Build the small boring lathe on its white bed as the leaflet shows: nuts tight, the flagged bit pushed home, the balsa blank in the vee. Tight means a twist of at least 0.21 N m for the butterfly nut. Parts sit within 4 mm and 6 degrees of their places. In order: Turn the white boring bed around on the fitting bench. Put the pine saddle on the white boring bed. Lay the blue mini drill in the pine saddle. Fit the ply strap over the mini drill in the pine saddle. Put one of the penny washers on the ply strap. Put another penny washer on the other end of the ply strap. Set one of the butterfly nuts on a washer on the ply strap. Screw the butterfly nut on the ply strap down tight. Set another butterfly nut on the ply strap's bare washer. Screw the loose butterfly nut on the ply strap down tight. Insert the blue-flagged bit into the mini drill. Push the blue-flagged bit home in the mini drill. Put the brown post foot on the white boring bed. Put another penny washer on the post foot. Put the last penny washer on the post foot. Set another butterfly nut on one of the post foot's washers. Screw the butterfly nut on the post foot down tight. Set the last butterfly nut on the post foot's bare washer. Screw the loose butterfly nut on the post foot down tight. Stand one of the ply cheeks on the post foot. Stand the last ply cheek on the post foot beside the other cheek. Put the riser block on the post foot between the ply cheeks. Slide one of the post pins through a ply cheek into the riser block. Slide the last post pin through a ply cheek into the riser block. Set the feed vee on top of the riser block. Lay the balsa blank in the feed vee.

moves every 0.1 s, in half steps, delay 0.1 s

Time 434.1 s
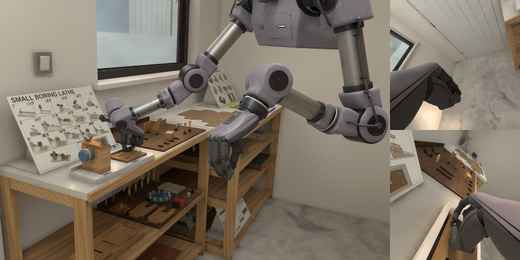C514 R437619604499600500548500588006t515531608i522558610m505545565r488542557l472539552e500538579 L521573433508599486596496526000t514459624i521449625m505450625r489449622l471448609e611551473

Rt500501500i500499500
Rt500499500i500501500
hold
Rt500498500i500502500
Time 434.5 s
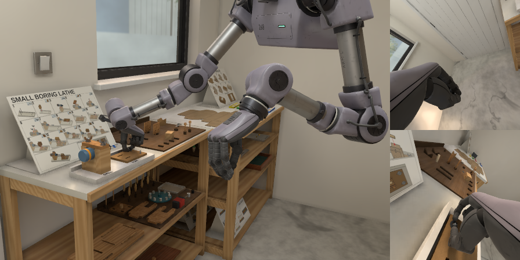C514 R437619604499600500548500588006t515531608i522559610m505545565r488542557l472539552e500538579 L521573433508599486596496526000t514459624i521449625m505450625r489449622l471448609e611551473

hold
Rt500496500i500504500
Rt500495500i500504500
Ri500504501
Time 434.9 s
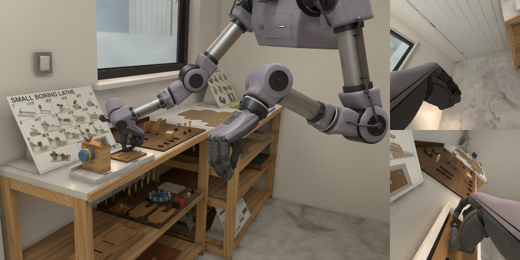C514 R437619604499600500548500588008t515529608i522560609m505545565r488542557l472539552e500538579 L521573433508599486596496526000t514459624i521449625m505450625r489449622l471448609e611551473

Ri500503501
R500498500t500501501i500503501m500499509r500498509l501498508
R500484500t501501500i500501500
R500468500t501503499i500496498m500499506r500499505l500499505
